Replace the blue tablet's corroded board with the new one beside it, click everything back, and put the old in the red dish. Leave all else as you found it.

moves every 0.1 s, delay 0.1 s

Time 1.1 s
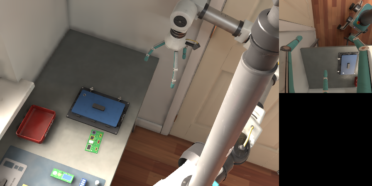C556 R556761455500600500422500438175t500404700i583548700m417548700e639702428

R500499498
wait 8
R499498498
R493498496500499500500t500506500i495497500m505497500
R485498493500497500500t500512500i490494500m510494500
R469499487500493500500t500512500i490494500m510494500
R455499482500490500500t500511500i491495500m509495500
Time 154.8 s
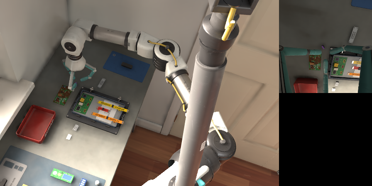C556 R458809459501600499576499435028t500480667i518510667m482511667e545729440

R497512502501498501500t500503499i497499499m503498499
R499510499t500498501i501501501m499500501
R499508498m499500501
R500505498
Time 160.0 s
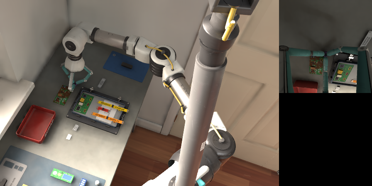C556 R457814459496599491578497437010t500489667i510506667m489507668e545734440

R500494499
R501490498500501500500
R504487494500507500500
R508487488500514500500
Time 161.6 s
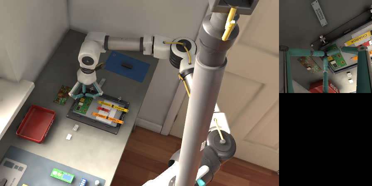C556 R469812445490599495518497402010t500489667i510506667m489507668e564728446

hold
R500501499
R500503499500499500500
R500504499
R500503499
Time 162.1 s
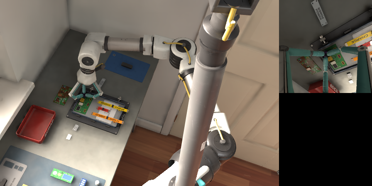C556 R468814445490599495519497402010t500489667i510506667m489507668e564729446

R500501499
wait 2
Rt500503499i496497498m504498498
Rt500499500i499500500m501500500
Ri501500500m499500500
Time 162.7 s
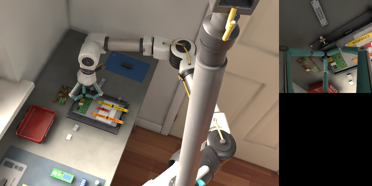C556 R468814445490599495519497402010t500489667i510506667m489507668e564729446

Rt500498500i502501500m498501500
Rt500497500i503502500m497502500
Rm498501500
Rt500498500
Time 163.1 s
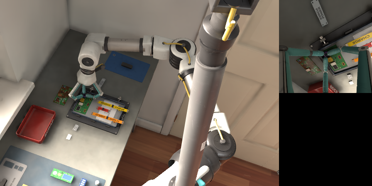C556 R468814445490599495519497402014t500487667i512507667m487508668e564729446

hold
R500497499t500499501
R500495499
R500493499
R500493499
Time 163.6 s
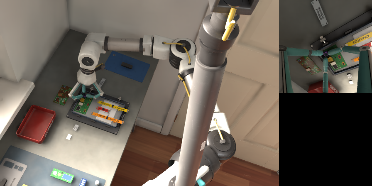C556 R468813445490599495519497402018t500485668i513508667m486508668e564729446

R500494498
hold
hold
hold
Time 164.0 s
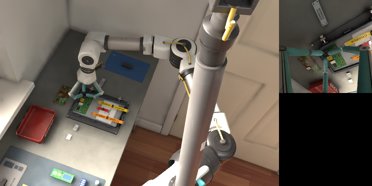C556 R468812445490599495519497402018t500485668i513508667m486508668e564728446

R500499499t500503500i498499500m503498500
Rt500505500i496498500m505497500
Rt500505500
Rt500504500i496498500m504498500
Rt500503498i497498498m504498498
Rt500508495i491494495m510495494
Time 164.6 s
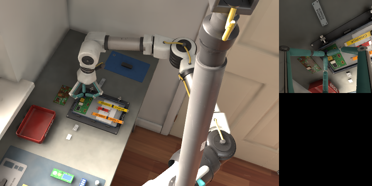C556 R468812445490599495519497402006t500491668i509505667m492505668e564728446

R500499498501500499500t500501499i499499499m502499499
R501499497503499494500t500498502i501501502m498501502
R501500495505499490500
R501501496505500491500
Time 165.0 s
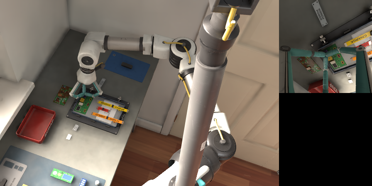C556 R469812444494600497520498402002t500492667i507504667m494504667e561727445

R500504497
R501506499
R501509499
R501512499
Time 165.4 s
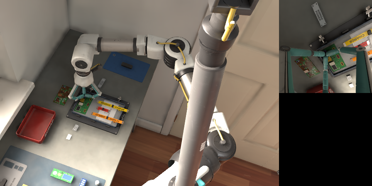C556 R469814444500600500519500402003t500492667i507504667m493504667e558727444

R501515498
R501514498
R501512498t500500502i497498499m502498500
R501506498t500504499i492495496m507495497
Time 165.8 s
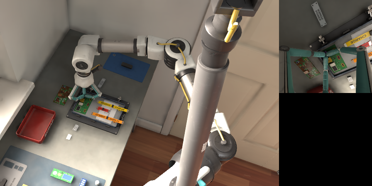C556 R469814444499600501519501402003t500493664i508505667m493505666e558727444

R501499498t500509496i486492492m512492493
R500492498t500511494i484490489m514492491
R499485499t500507496i486492491m511494493
R499479499t500505498i489494494m509495496
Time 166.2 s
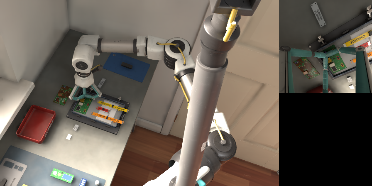C556 R470814444500600500520500402000t500496663i505502665m496503664e558726444

R500480498t500496504i502502502m497502503
R500487498
R500493498
hold
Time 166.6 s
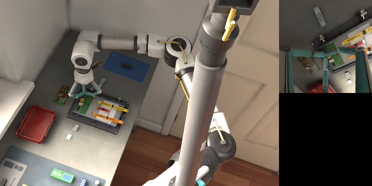C556 R469808444500600500519500402002t500492667i506504667m493504667e558724444

hold
hold
R498499492500498500500t500497500i503502500m497501500
R496499482500495501500t500491500i508505500m492504500
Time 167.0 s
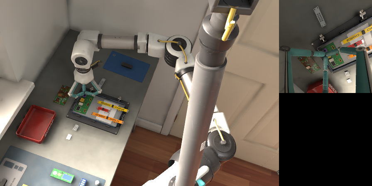C556 R470808444500600500520500402003t500492667i507504667m493504667e558724444

R492499466500490502500t500491500i509505500m492505500
R489499452500486503500
R486500441500483504500e488498496
R485500436500481504500t500499500
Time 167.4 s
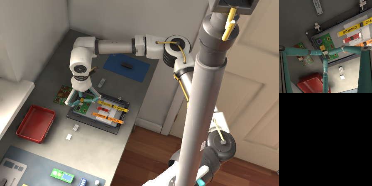C556 R466808430497600500534501406023t500482667i516509667m485509667e556724443

R485499434500481504500
R485499434500481504500
R485501435500481504500
R486504440501482504500
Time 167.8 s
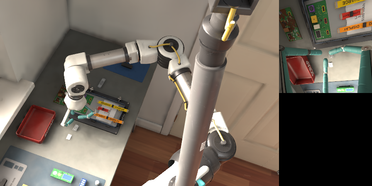C556 R461808410493600499552503415024t500482667i516509667m484509667e550723441

R489507452501486503500
R492509467500490503500
R496507481
hold
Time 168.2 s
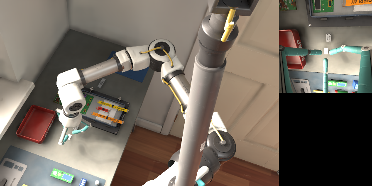C556 R457811394489599499566506425024t500482667i516509667m484509667e542724438

hold
hold
hold
R500503500
R500508500
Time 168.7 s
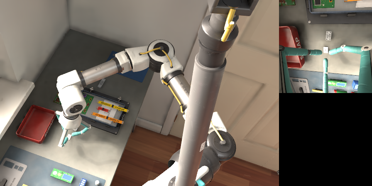C556 R457811393488599498566506425024t500482667i516509667m484509667e542725438

R500512500
R500512499
R500510499501500500500
R500508499
